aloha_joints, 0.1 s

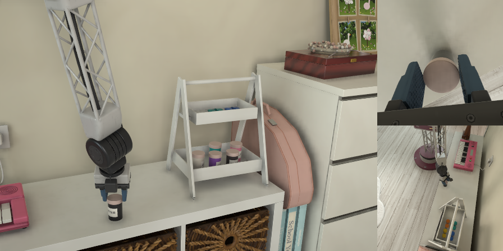R joints -28 36 35 94 -87 -12 -130, 699 410 75, 14 31 -94, 92 -40 0, 46. Camera 416 -648 656, 42 85 -32, 90 -43 3
[-0.495, 0.622, 0.614, 1.642, -1.514, -0.205, -2.262, 0.48]

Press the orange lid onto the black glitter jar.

[-0.494, 0.622, 0.615, 1.642, -1.515, -0.206, -2.261, 0.61]
